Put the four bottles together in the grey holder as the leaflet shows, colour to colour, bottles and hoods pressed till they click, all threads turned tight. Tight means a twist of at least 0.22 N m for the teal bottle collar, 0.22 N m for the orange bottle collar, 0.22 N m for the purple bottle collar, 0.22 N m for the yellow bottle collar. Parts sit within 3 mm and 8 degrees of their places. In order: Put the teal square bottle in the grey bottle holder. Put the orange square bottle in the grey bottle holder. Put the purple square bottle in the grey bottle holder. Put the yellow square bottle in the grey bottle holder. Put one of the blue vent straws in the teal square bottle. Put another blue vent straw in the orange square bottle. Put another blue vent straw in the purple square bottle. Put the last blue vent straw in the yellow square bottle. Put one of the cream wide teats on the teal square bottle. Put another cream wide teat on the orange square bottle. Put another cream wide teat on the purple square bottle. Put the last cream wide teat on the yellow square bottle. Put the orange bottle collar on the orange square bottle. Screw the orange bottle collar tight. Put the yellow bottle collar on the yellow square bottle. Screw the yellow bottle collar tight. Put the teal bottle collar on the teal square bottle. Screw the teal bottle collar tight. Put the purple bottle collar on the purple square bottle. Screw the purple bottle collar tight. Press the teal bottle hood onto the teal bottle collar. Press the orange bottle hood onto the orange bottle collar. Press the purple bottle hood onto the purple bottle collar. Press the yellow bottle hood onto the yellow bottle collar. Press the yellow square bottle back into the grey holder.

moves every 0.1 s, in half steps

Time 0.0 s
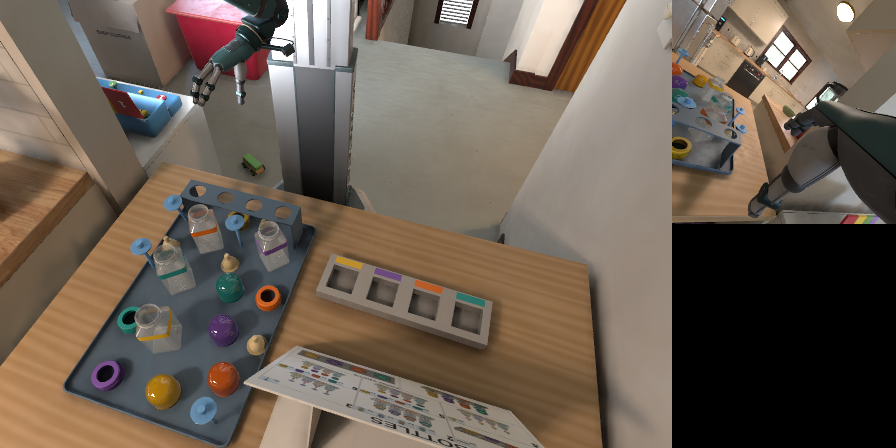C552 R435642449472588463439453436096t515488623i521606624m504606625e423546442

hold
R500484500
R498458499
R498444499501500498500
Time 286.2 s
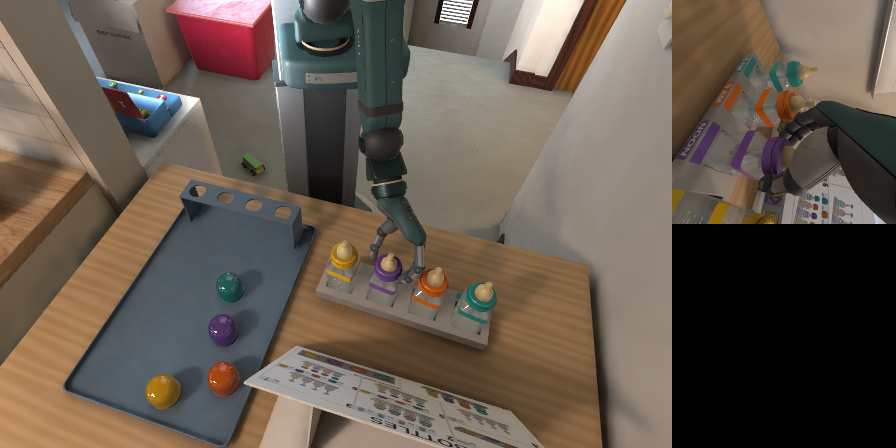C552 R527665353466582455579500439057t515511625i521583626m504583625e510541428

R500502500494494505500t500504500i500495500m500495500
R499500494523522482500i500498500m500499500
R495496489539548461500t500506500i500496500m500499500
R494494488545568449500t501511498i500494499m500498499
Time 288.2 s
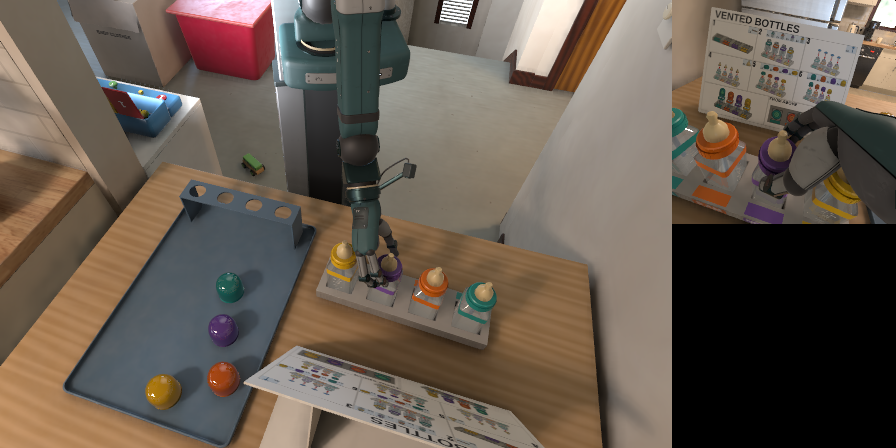C552 R526666352545587481461499408058t514510625i521583626m504583625e505542426

R510494492516430565500
R511494495509420567500
R510498500499414565500
R512500504486412561500
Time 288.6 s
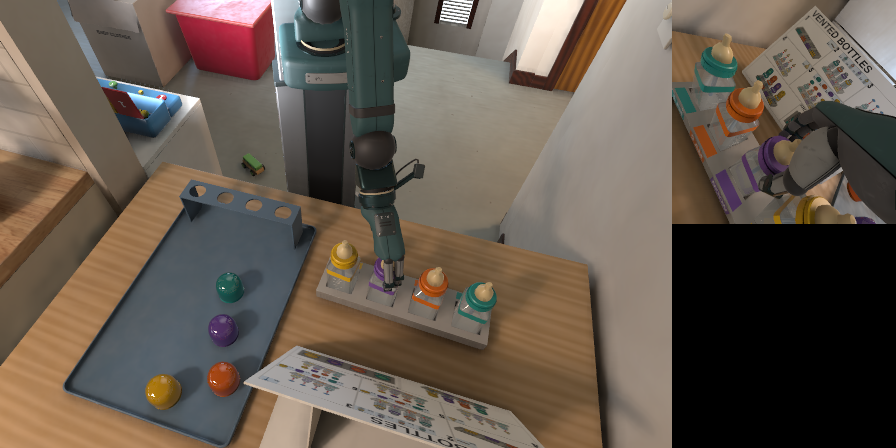C552 R526665352501600500519499402058t515510625i521583626m504583625e506540428

R513502506476414559500
R508504510463418557500
R506504512455426554500
R505504511457444543500t500504500i500498500m501498500
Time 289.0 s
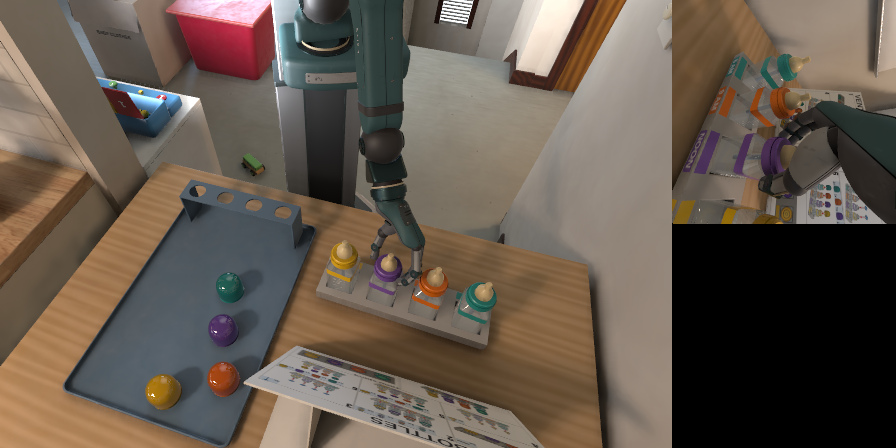C552 R527665353468588464573499432058t515510625i521583626m504583625e509540429

R501506508467464530500i500496500m501495500
R499504502494494505500t500505500i500495500
R497498493523522482500t500502500i500499500m500499500
R495494489540548460500t500506499i500497499m500499499
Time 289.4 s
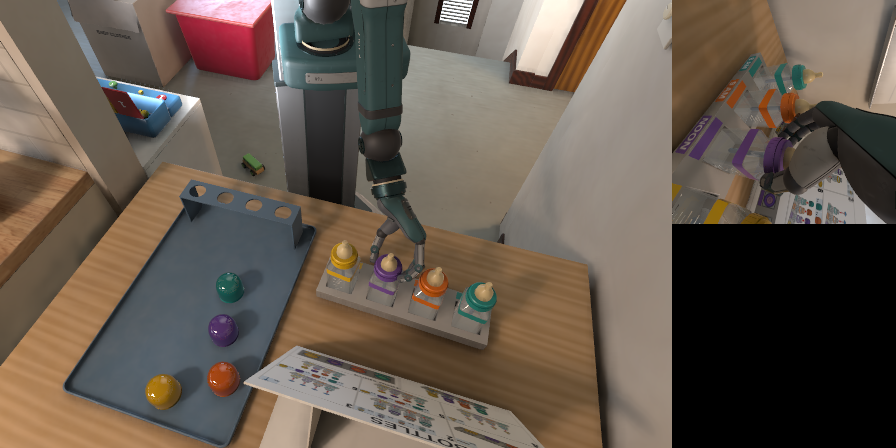C552 R527666353466583457578500438051t515514625i521580626m504580625e510541428

R494494488545568449500t501510499i500495499m500497499
R492496490540580443500t501510499i500494499
R491496491530584440500t502511499i500493500m500496500
R491498496518586439500
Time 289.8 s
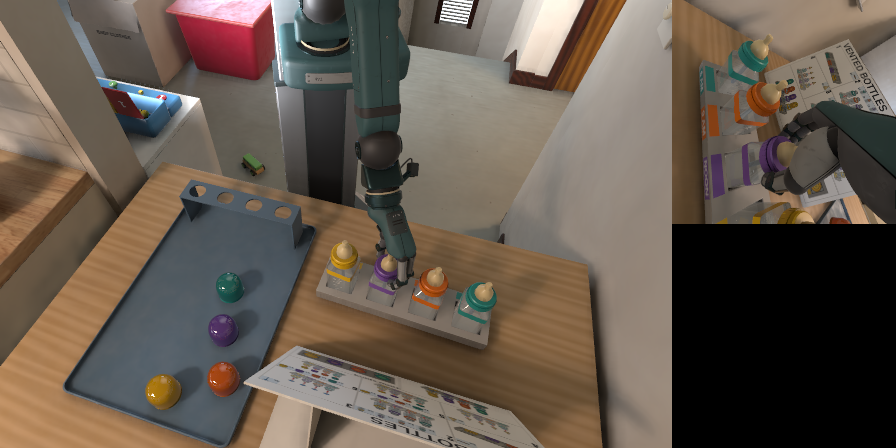C552 R527666352493600497531499405048t514516624i522579625m504579625e507540428

R488500499507586437500i499493499
R488502504496584432500t503509499i499494499
R488504506486578432500t502506500i499496500m500498500
R491504509482560441500t501502500i500499500m500499500
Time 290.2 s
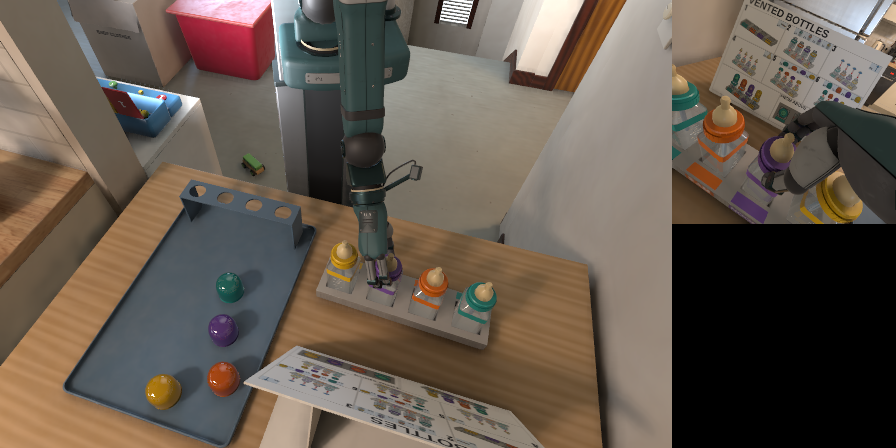C552 R526666352540591486468500405048t514515624i521579626m504578625e505541427

R494504508483536459500t500499500i501501500m500501500
R499500502496506492500t500497500i501503500m500503500
R504496498511476527500t500496500i500504500m500504500
R509494494518450551500i500503500
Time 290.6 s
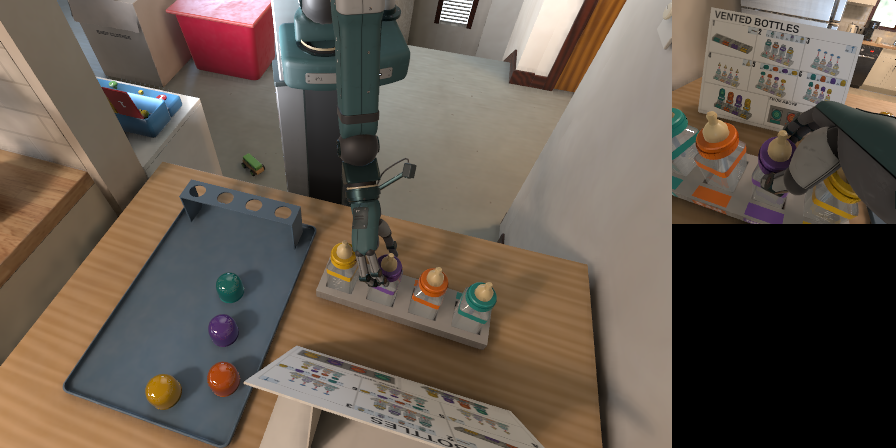C552 R526666352545587480461499408054t514513625i522582626m504582625e504542426

R510496492516430565500
R511496495506418568500t501499500
R510496500499414565500t501499500
R512498504488414562500t501499500i499500500
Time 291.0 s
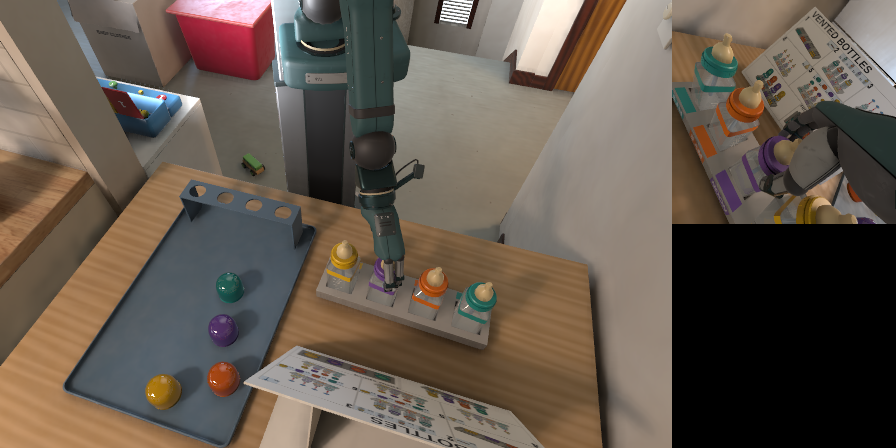C552 R526666352501600499519499402058t514511625i522584626m504583625e506540428

R513500506476414559500
R508504510464418558500
R506506512455426554500t501503500i500496500m500497500
R505506511456442545500t501504500i500498500m500499500
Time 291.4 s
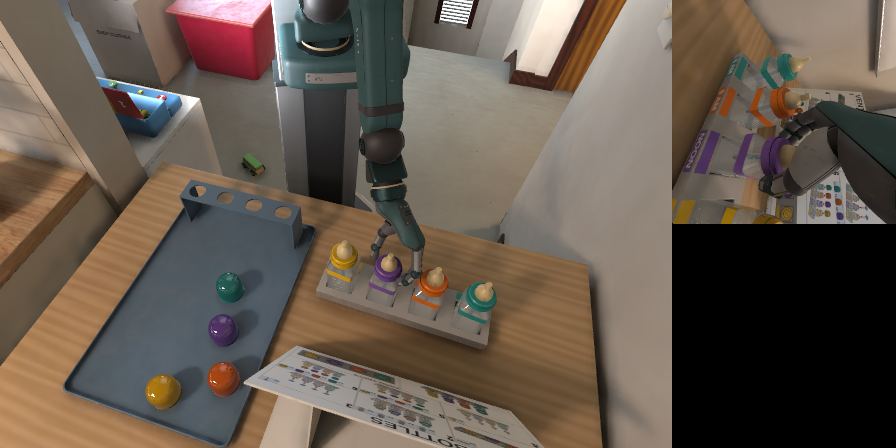C552 R527666353468588464573499432057t515511625i521583626m504583625e509540429

R501506508467464530500t500504500i500496500m500496500
R499502502495494504500t500502500i500499500m500499500
R497498493523522482500t500505500i500496500m500497500
R495496489539548461500t500510499i500494499m500497499
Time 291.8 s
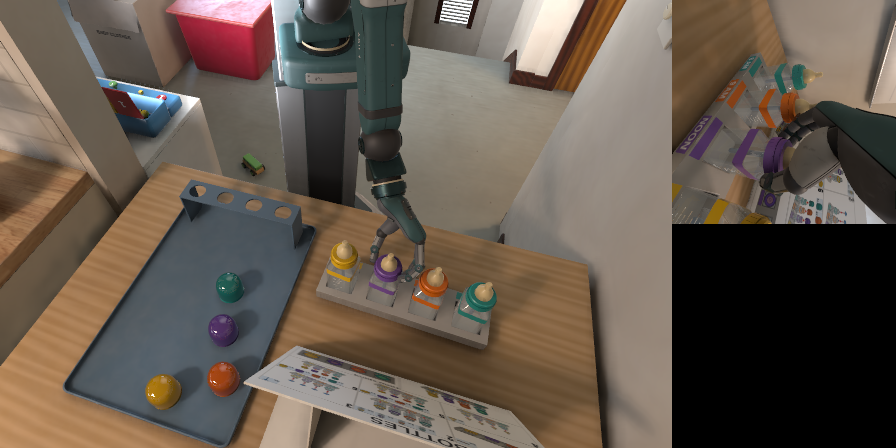C552 R527666353466583457578500438051t515514625i521580626m504580625e510541428

R495494489545568449500t501510499i500493499m500496499
R492494490540580443500t501510499i500492499m500496500
R491496491530586440500t502510499m500496500
R491498496518586439500
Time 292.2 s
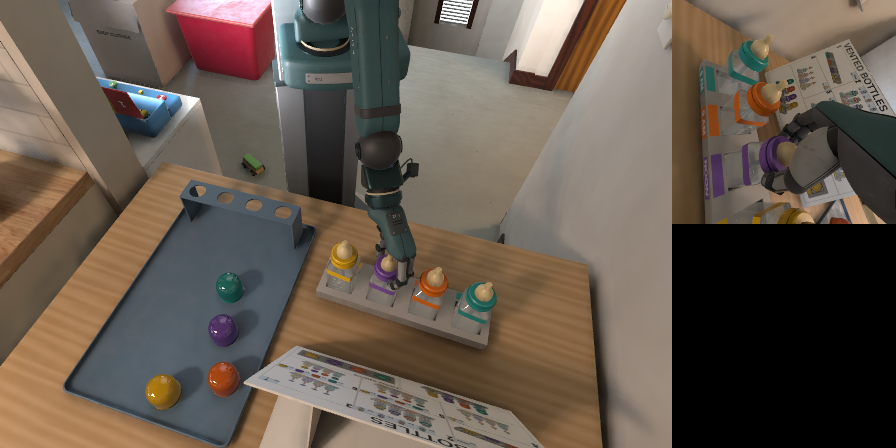C552 R527666352494600497531499405048t514516624i522579625m504578625e507540428

R488500499507586437500t503509499i499494500
R488502504495584433500t503507499i499495499m500498499
R487504508486578432500t502504500i499497500m500499500
R491504509482560441500t501502500i500499500
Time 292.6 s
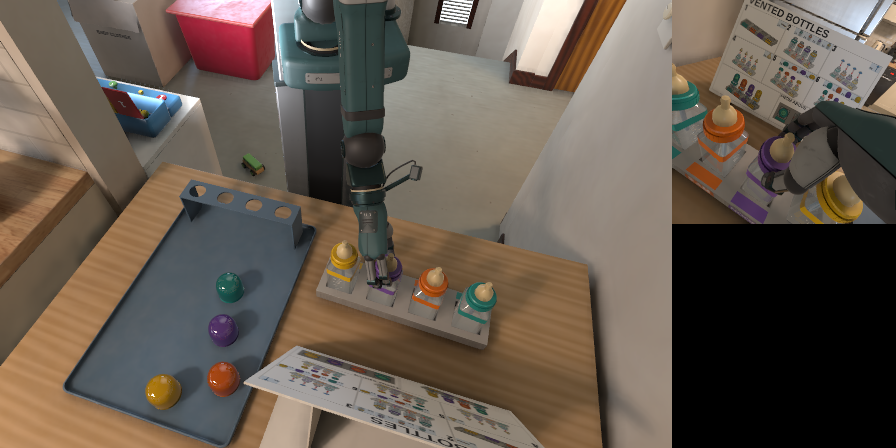C552 R526666352540591486468500405049t514515624i521579626m504579625e505541427

R494504508481538457500t499499500i501501500m500501500
R497504505487520476500t499497500i501503500m500503500
Rt500495500i500504500m500504500
R499500502t500496500
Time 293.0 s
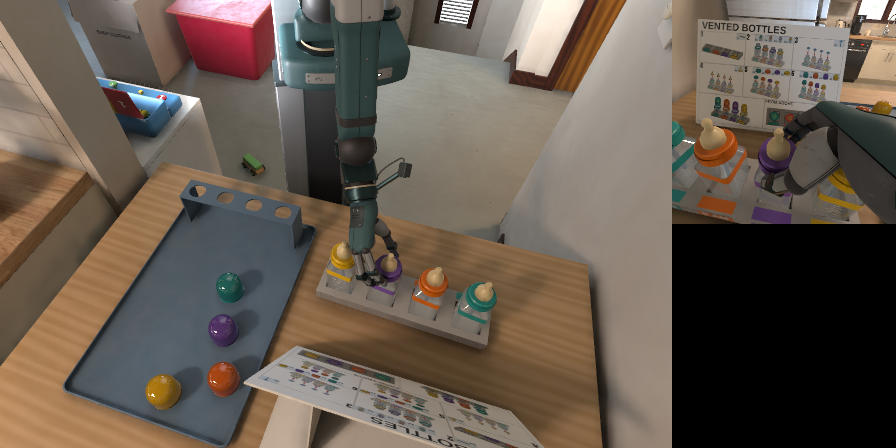C552 R526666352553579470451500413055t513513625i522582626m504582625e505544424

R499500502500500500500t501497500i500501500
R500498500500498503500t501499500
R502496497507486517500t501500500
R506494495516470533500t501500500
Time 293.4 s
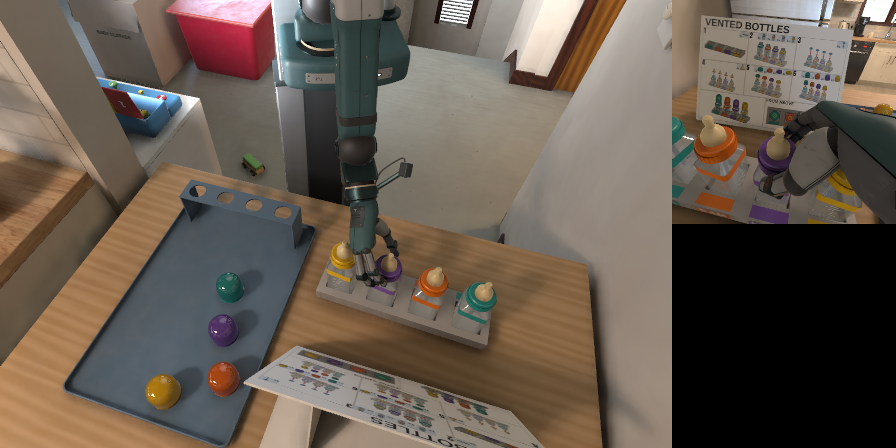C552 R526666352550583474455499411058t514510625i522583626m504583625e504543425

R510494492518450551500i499500500
R510494492516430565500
R511494495506420568500
R510498500499414565500
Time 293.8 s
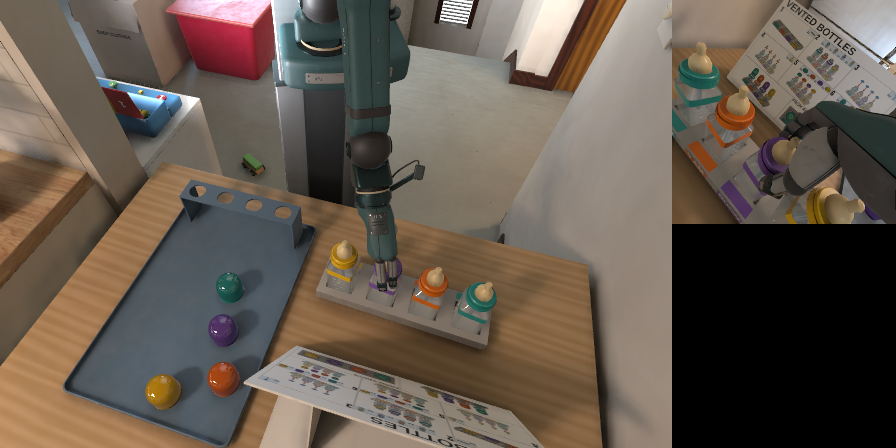C552 R526666352513599499503498400058t515510625i521583626m504583625e506540428

R512500504488414562500
R511502505476414559500
R508504510464418558500
R508504513455424554500t500503500i500497500m500497500
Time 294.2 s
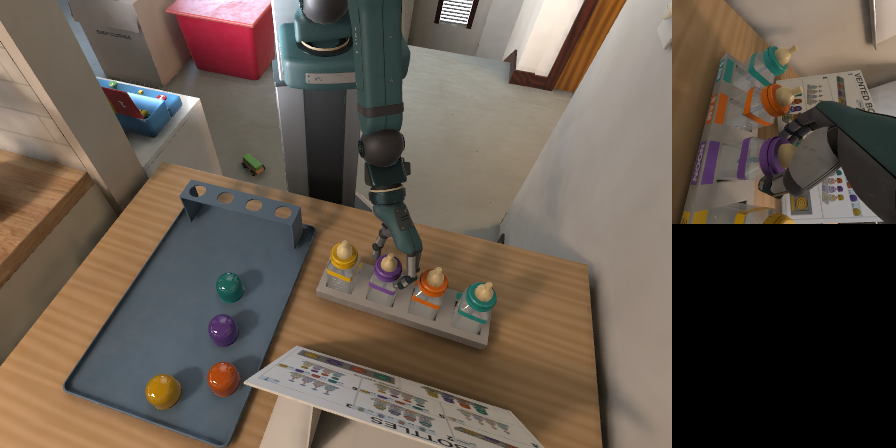C552 R527666352473593477563499423058t515510625i521583626m504583625e509540429

R504506512456444545500t500504500i500498500m500499500
R501506508468466529500t500504500i500496500m500496500
R500502500495494504500t500501500i500499500m500499500
R497498493523522482500t500505500i500497500m500497500
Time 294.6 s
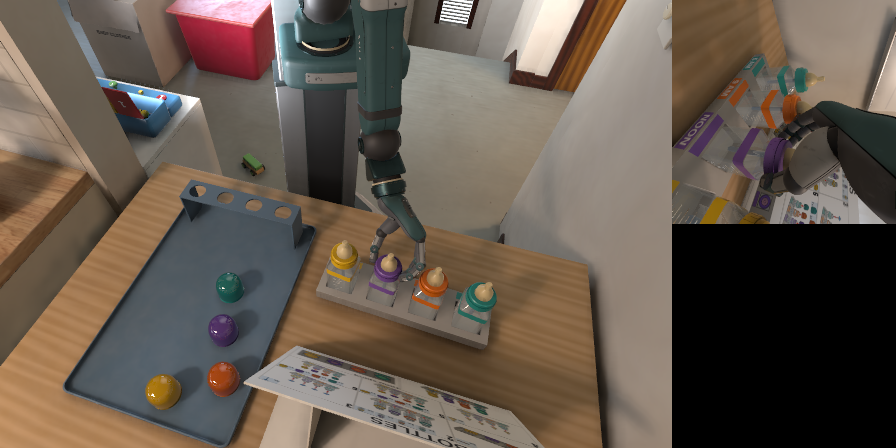C552 R527666353465579450582500442052t515513625i521580626m504580625e511541428

R495496489539548461500t501509499i500495499m500497499
R495494489545568449500t501510499i500494499
R492494490540580443500t501511499i500492499m500496500
R491496491530584440500t502510499m500496500
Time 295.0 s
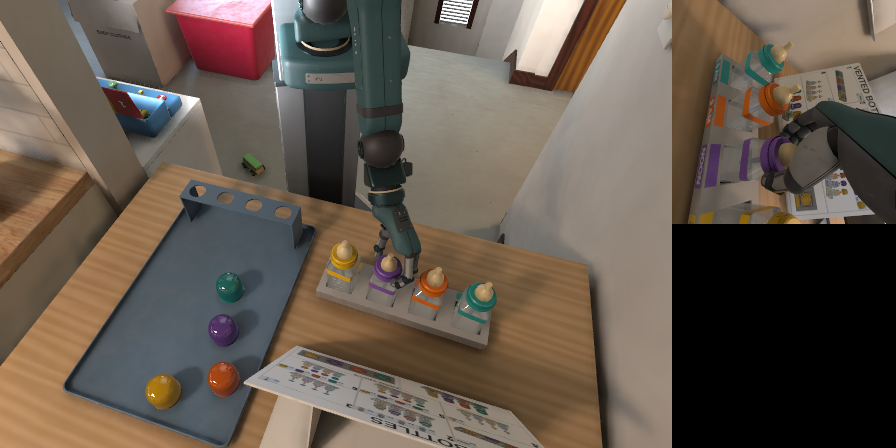C552 R527666352483598490546499411048t514516624i521579625m504579625e508540428

R491498496518586439500
R487500501507586437500t502509499i499494500
R488502504495584433500t502507499i499495499
R488504506486578432500t501504500i500497500m500498500
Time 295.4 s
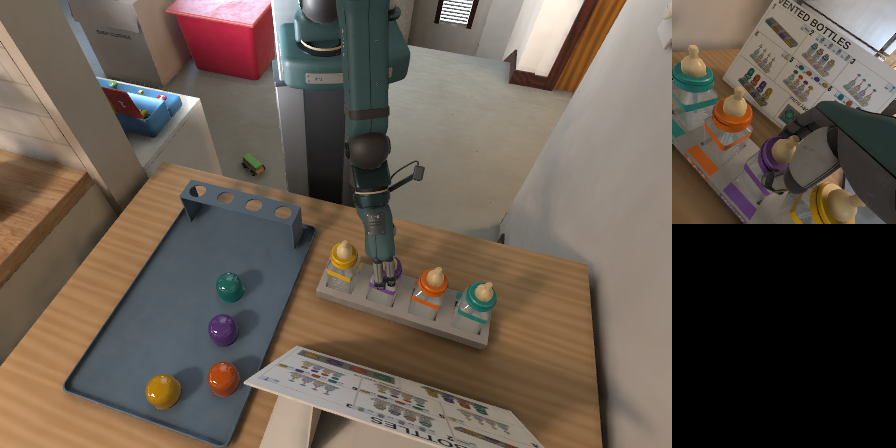C552 R526666352529595493482499402048t514516624i521579626m504578625e505541427

R490504508482558441500t501501500i500499500m500499500
R494504508484536460500t500499500i500501500m500501500
R499500504497506493500t500497500i500503500m500503500
R504496498512478525500t500496500i500504500m500504500
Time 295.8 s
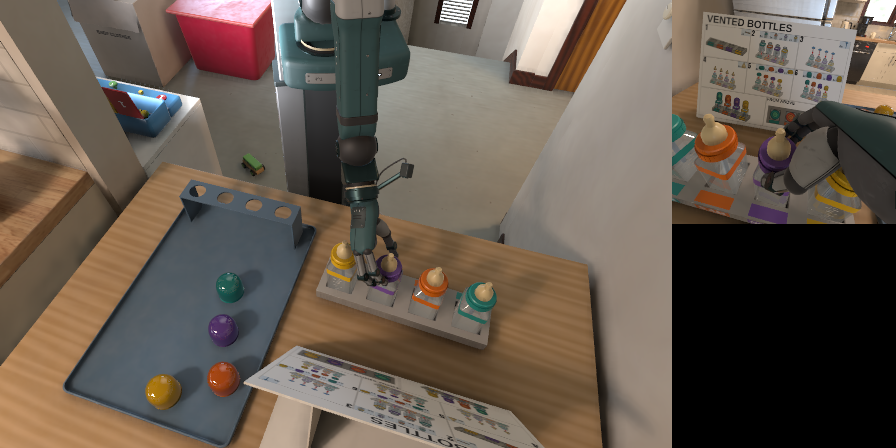C552 R526666352550583475455500411052t514514625i521581626m503581625e504543425

R509494494516450550500
R510496492516430565500t500497500i500501500
R511496495506418568500t501499500
R511496498497414564500
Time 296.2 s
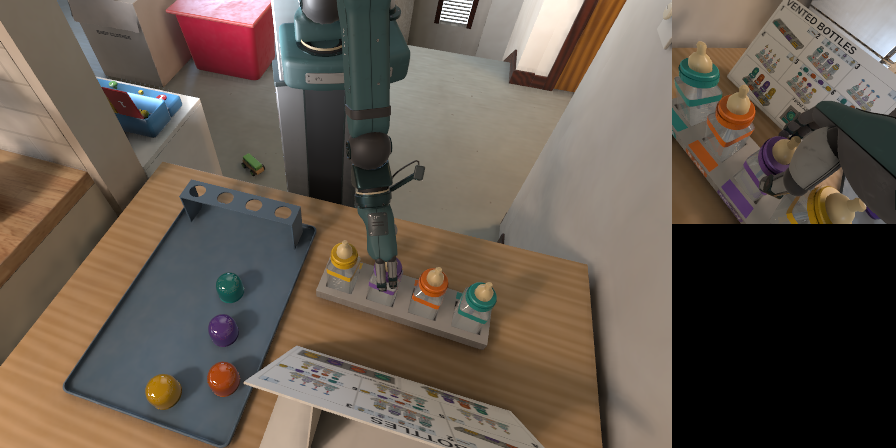C552 R527666352513599499503499400058t514510625i521584626m503583625e506540428

R510498502486414561500m501500500
R510502507478414560500
R508504510464418558500
R506504512455424554500
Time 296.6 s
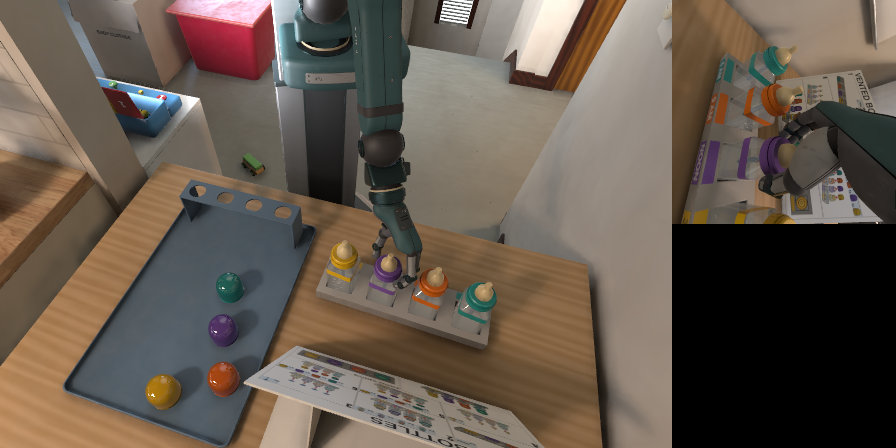C552 R527666352473593476563499423058t515511625i521583626m504583625e509540429

R505506511457444543500t500504500i500498500m500499500
R501506508466464528500i500496500m500495500
R499502502494494505500t500505500i500496500
R499498494523522482500t500501500i500500499m499500500
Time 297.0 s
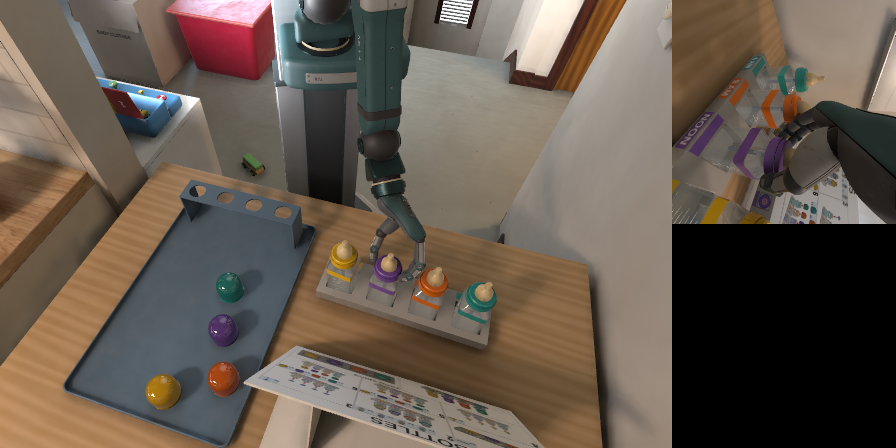C552 R527666353465579450582500442051t515514625i521580626m504580625e511542428

R495496489539548461500t500505500i500498500m500499500
R494494488545568449500t501509499i500495500
R494494488541580441500t501510499i499493500m500497500
R493496493531586441500m500498499
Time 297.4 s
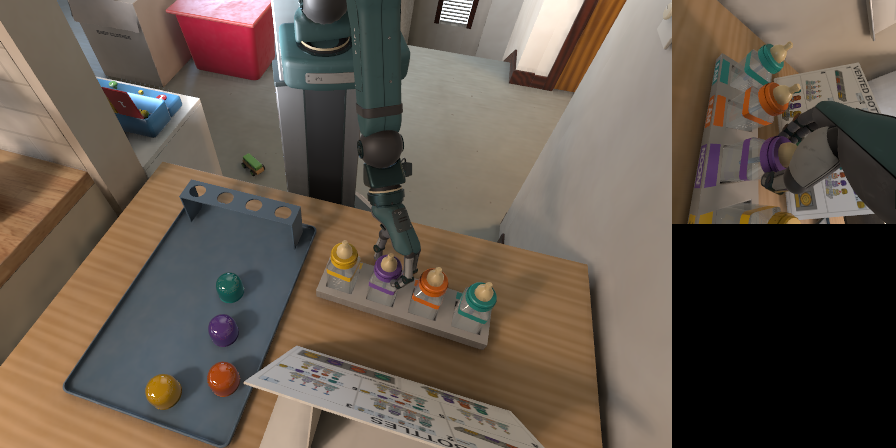C552 R527666352484598490546499411049t514516624i521579626m504579625e508540428

R491498496518586439500t502511499i499493499m500496499
R488500499507586437500t502510499
R488502504495584433500t503509499i500494499m500497500
R488504506486576432500t502506499i500496499m500498500
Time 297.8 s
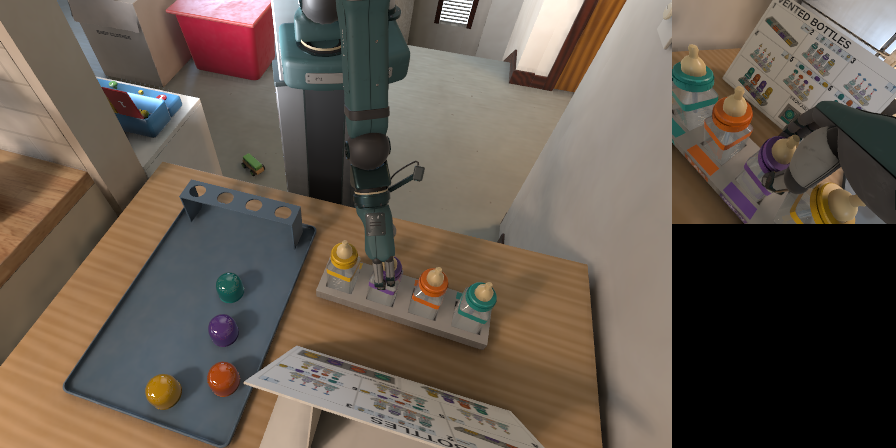C552 R526666352529596494481499402048t513516625i521579626m504579625e505541427

R490504508482558441500t501502500i500499500m500499500
R493504507482540456500t500499500i500501500m500501500
R497502505487520476500t500497500i500503500m500503500
R498502503496506492500t500496500i500504500m500504500
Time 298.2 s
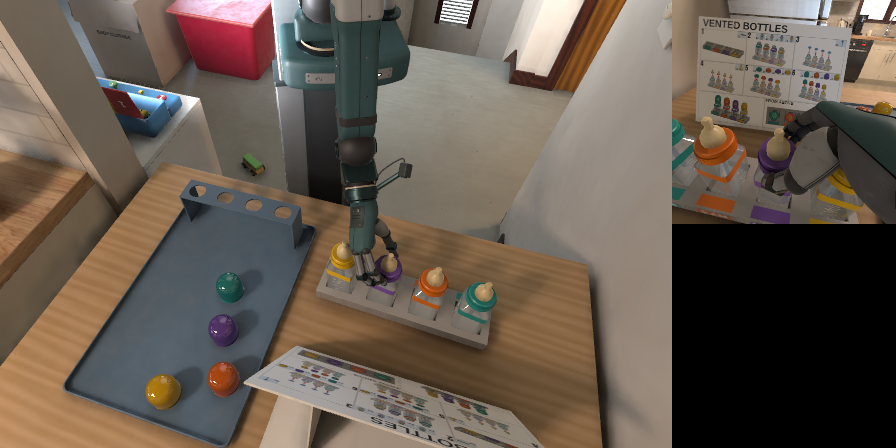C552 R526666352553579470451500413052t513514624i521581625m504580625e505544424

hold
R500500500t501497500m500501500
R500500500500498503500
R504496498507486517500
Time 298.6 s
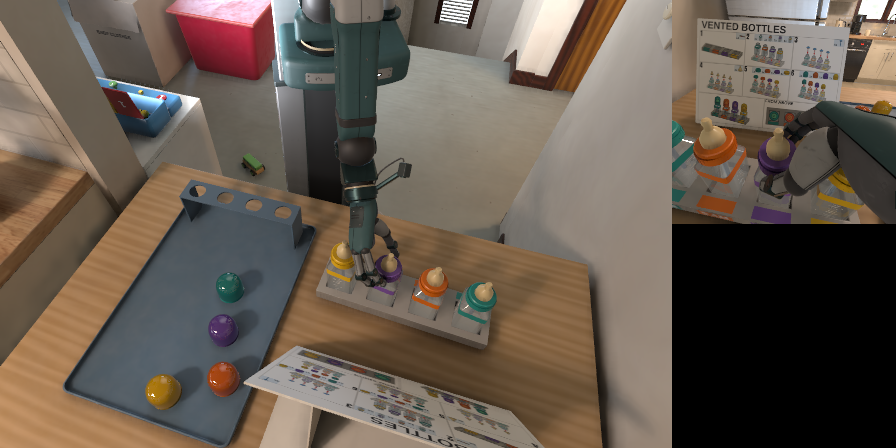C552 R526666352553580470451500413058t514510624i521584626m504583625e504544424

R506494495515470535500t501500500
R509494491517450553500m500501500
R510496492516430565500
R511494495509420567500
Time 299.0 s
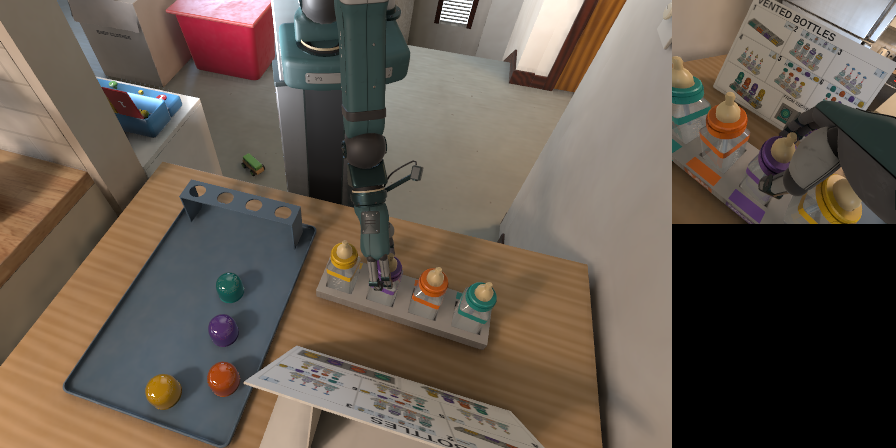C552 R526666352525597495486498401058t515510624i521584626m504583625e505541427

R512496501499414565500
R512500504486414561500
R511502505476414559500
R508504510464418558500
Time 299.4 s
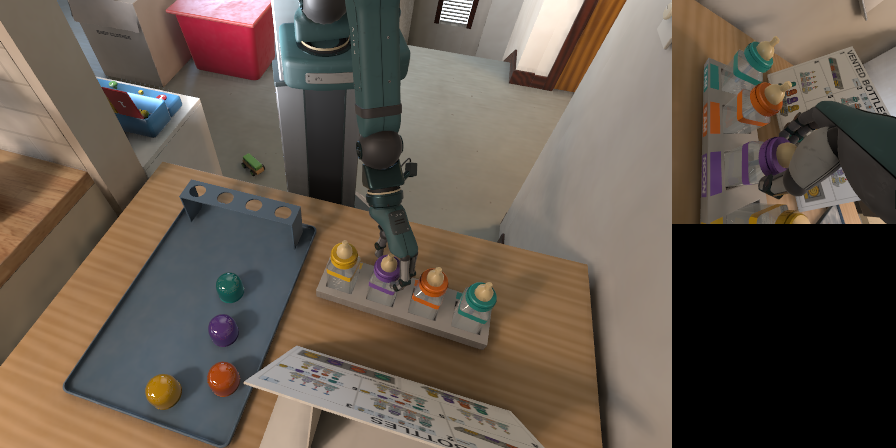C552 R527666352481597488550499414058t515510624i521584626m504584625e508540428

R506504512457424555500t500503500i500496500m500497500
R504506512456442545500t500504500i500498500m500499500
R501506508466466528500t500504500i500496500m500496500
R500502500494494505500i500498500m500499500
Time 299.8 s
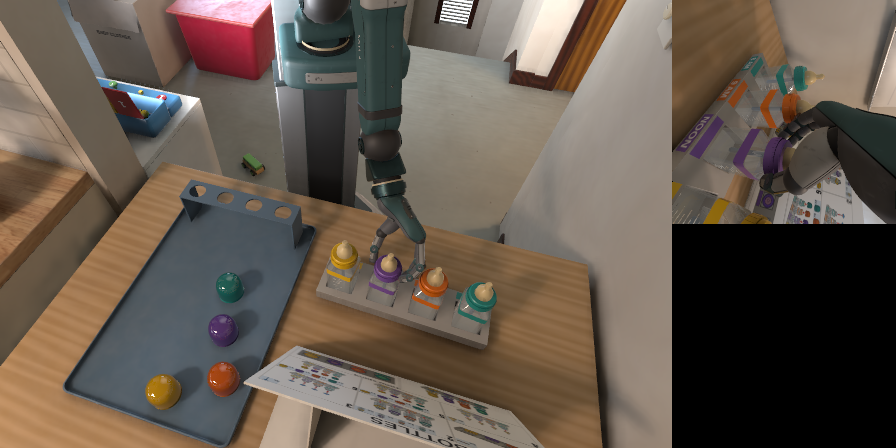C552 R527666353465578448582500443053t515513624i521581626m504582625e511542427

R497498493523522482500t500506500i500496500m500498500
R495496489539548461500t501510499i500494499m500497500
R495494489545568449500
R492494490540580443500t502510499i500492499m500496500
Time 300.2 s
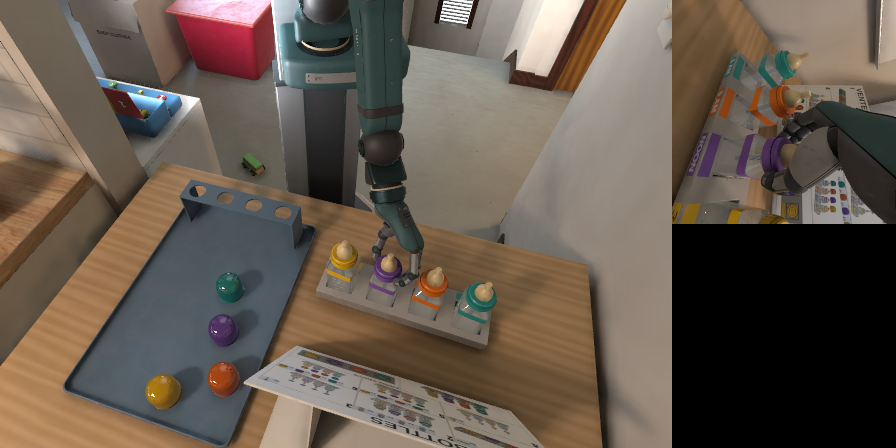C552 R527666352475595480560499420049t514516624i521579625m504579625e509540428

R491496491530586440500
R491498496518586439500i499492499
R488500499507586437500t502509499i499494500
R488502504495584433500t502507499i499495499
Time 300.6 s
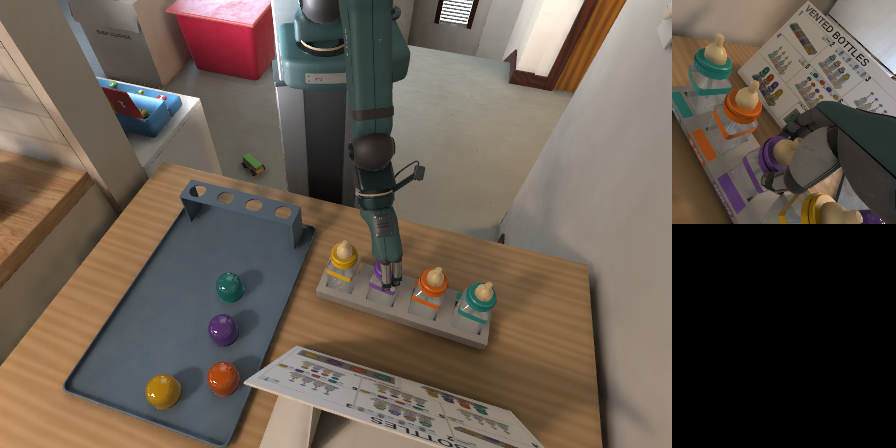C552 R526666352517599499497499400048t514516624i521579625m504578625e506541427

R487504508486576432500t501505500i500497500m500499500
R490504508482560441500t500501500i500499500
R493504507484536460500t500499500i500501500m500501500
R499500502497506493500t500497500i500502500m500503500
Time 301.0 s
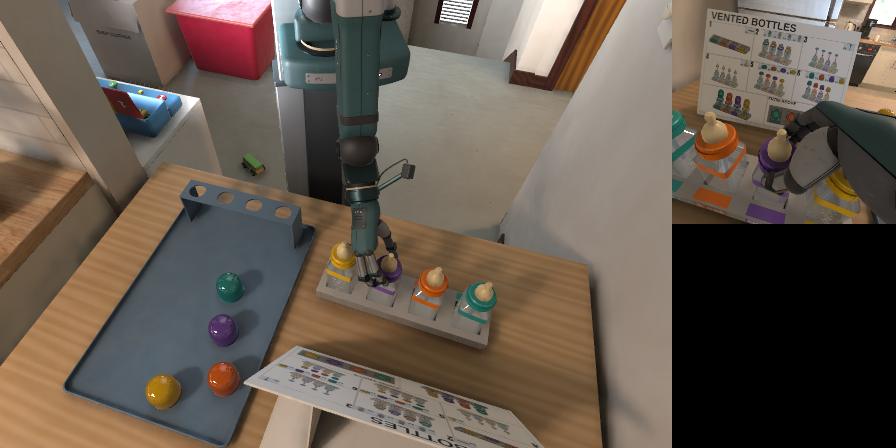C552 R526666352551582474454500411050t514515625i522580626m504580625e504543425

R504496498512478525500t500496500i500504500m500504500
R509494494516450550500
R510496492515430566500t500497500i500501500
R511496495506420568500t501498500
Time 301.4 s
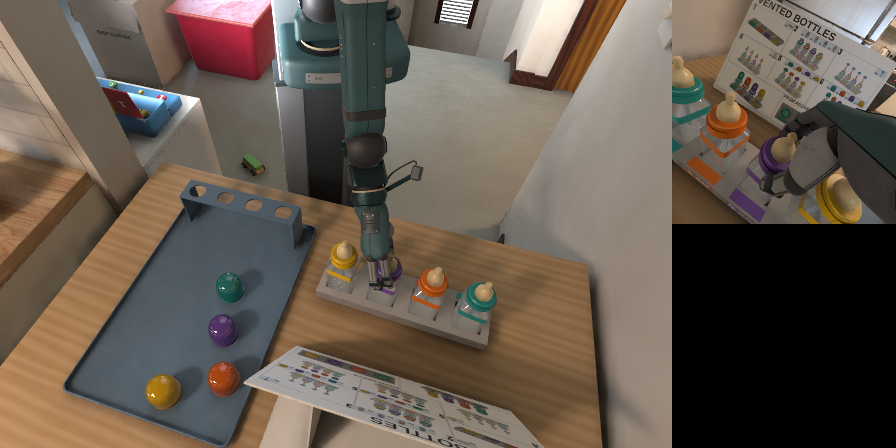C552 R526666352525597495486499401057t514511625i522584626m504583625e505541427

R511496498499414565500t501499500
R512498504488412562500
R511502508478414560500
R508504510464418558500
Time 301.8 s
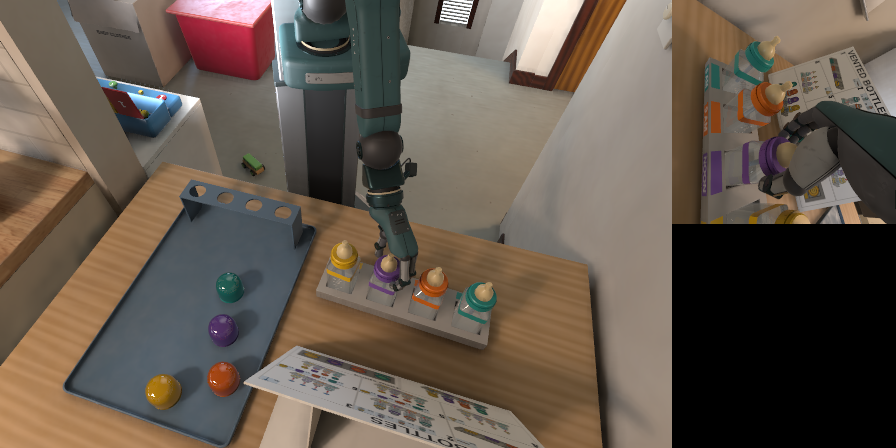C552 R527666352480597488551499414058t515510625i522583626m504583625e508540428

R506504512455426554500
R505506511455444544500t500504500i499497500m501498500
R503506507465464529500t500505500i499496500m501495500
R499502502494494505500i500495500
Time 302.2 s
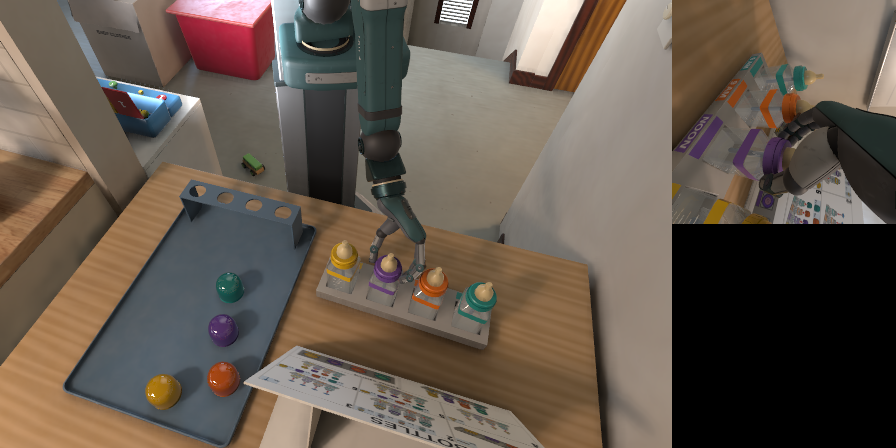C552 R527666353465578448583500444054t515513625i521581626m504581625e511542427

R498498496523522482500t500502500i500499500m500499500
R495496489542548461500t500505499i500497499m500500499
R495494487547568450500t501509499i500495499m500498499
R492494490540580443500t501509499i500494499
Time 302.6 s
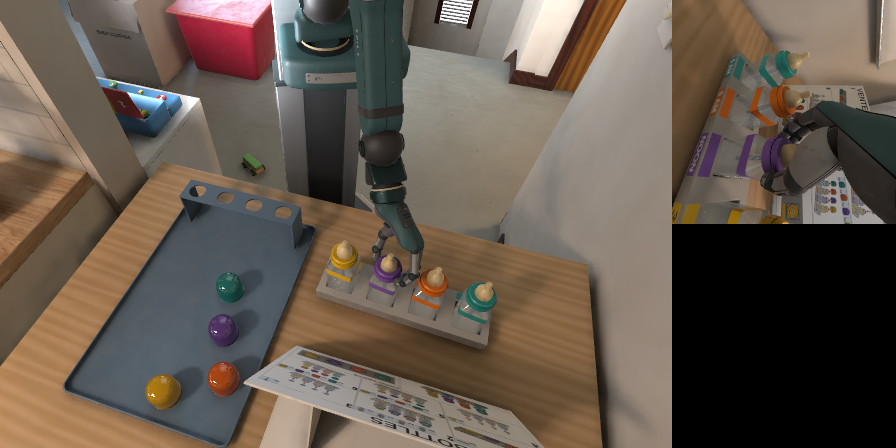C552 R527667352475595480560499420049t515515624i521579625m504580625e509540428

R490496493530586440500t501511499i500492499m500496500
R491498496518588439500
R488500499507586437500t502510499m500496500
R488502504495584433500t503509499
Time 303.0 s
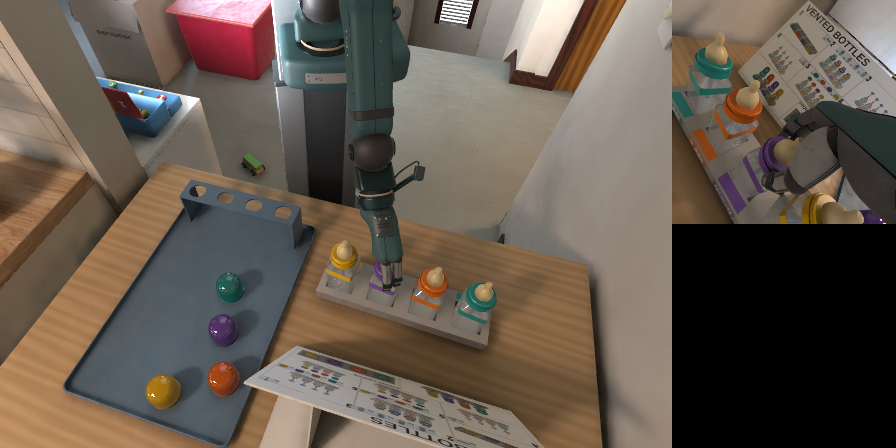C552 R527666352517599499498499400048t514516624i522578625m504579625e506541427

R487502508486578432500t502506500i499495500m500498500
R489504509482558441500t500502500i500498500m500499500
R493504507482538456500t499499500i500501500m500501500
R497502505490520476500t500497500i500503500m500503500
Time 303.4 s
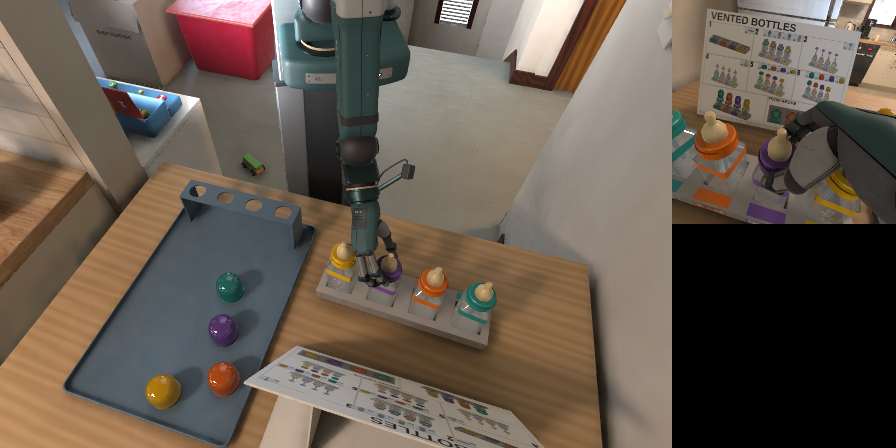C552 R526666352551581473453500412050t513515624i522580626m504580625e505543424

R498502503496506492500t500496500i500504500m500504500
hold
Rt500497500i500501500m500501500
R501500498500498503500t501498500i499500500
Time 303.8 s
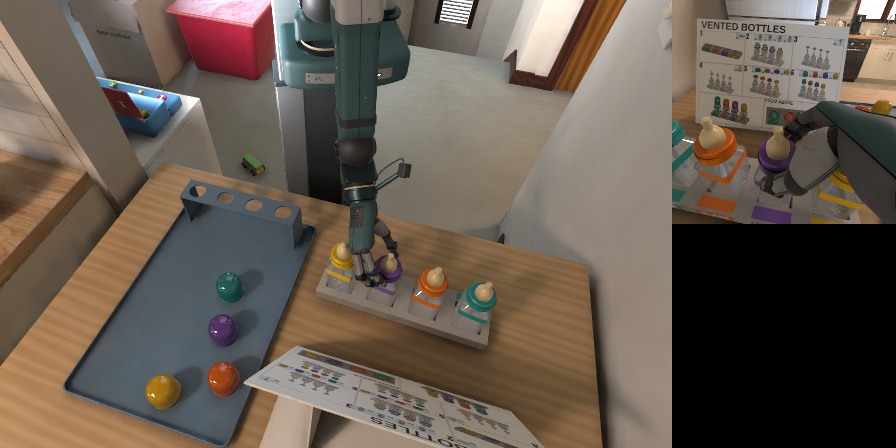C552 R526667353553579470451500413057t513511624i522583626m504583625e505544424

R502498497507486517500
R505496493516472533500
R507494493518450551500t501500500
R510494492516432565500
